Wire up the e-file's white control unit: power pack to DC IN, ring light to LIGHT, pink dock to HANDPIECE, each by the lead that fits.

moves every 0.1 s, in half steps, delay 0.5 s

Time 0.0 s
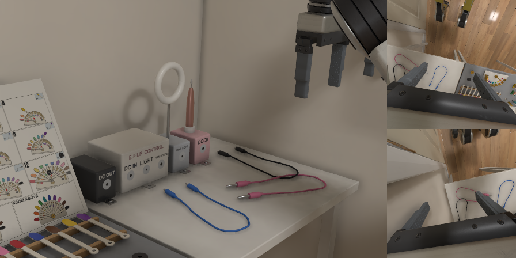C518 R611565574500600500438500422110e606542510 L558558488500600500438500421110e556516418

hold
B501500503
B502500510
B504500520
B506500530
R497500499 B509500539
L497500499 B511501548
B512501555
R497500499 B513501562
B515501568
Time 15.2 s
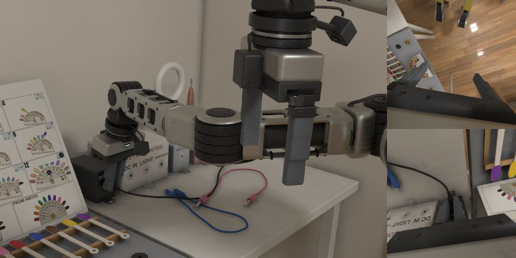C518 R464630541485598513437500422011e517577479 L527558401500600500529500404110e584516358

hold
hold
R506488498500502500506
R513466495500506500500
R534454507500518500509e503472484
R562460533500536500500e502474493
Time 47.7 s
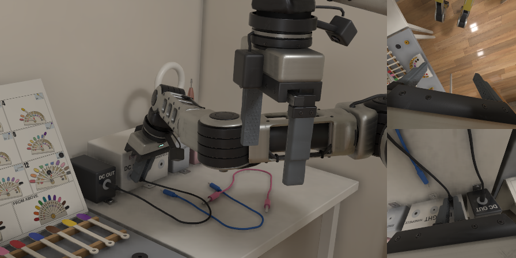C518 R476630555469592525437500423011e519576473 L527558401500600500529500404110e584516359

hold
R495500504
R501500497501500502500
R503500497
hold
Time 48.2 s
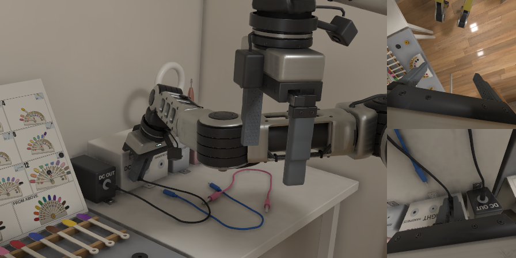C518 R475630556470592525437500423011e518577475 L527558401500600500529500404110e584516359

hold
R503500497500500500514
hold
hold
hold
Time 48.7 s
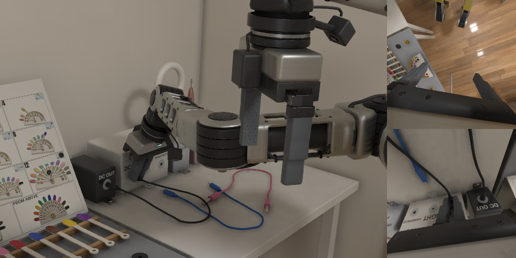C518 R475630556469591526437500423011e519577474 L527558401500600500529500404110e584516359

R503488497497500497504
R507468491493500492500
R502460474487500486511
R489462449479500476500
R472472442481500475500
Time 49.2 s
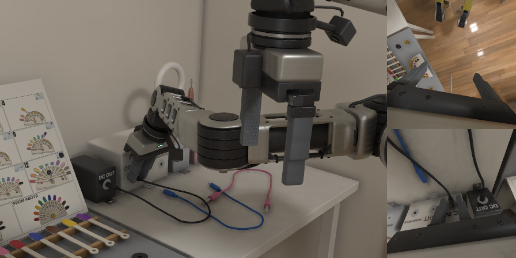C518 R476630555468591526437500423025e519577473 L527558401500600500529500404110e584516359

R456486452491500486500
R456496464
R466498476
R478500484
hold
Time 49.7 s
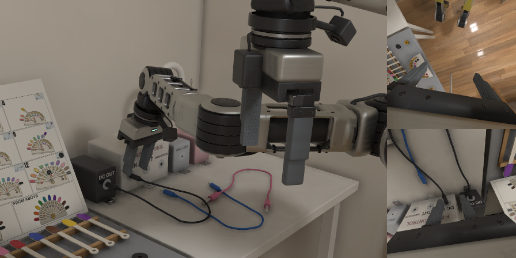C518 R475622549479596516437499423040e518571475 L527558401500600500529500404110e584516359

hold
hold
hold
R495522504498500501486e497502510
R490542508498500501484
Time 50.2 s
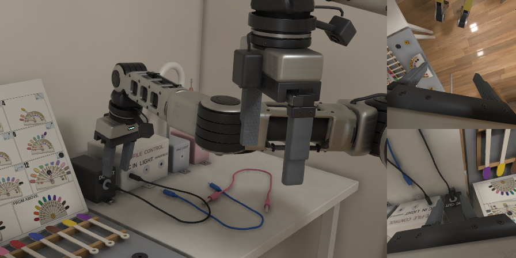C518 R466620540485598513437501423040e518570476 L527558401500600500529500404110e584516359

R493544509
R495534504
R498520501
R500512500
hold
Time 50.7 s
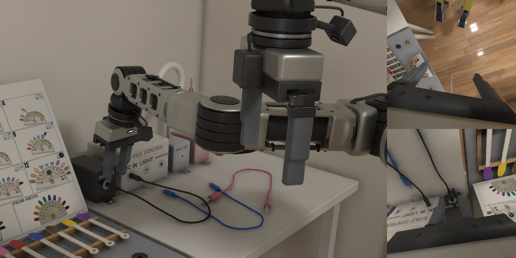C518 R465623540485598512437500423024e518571477 L527558401500600500529500404110e584516359

hold
R500500500500500500476
hold
hold
hold
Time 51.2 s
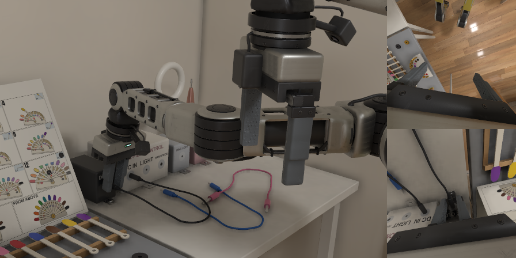C518 R464630541485598512437500423024e517575478 L527558401500600500529500404110e584516359

R500500500
hold
hold
R495500504
R490500508
R489500510503500501500
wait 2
R497500503
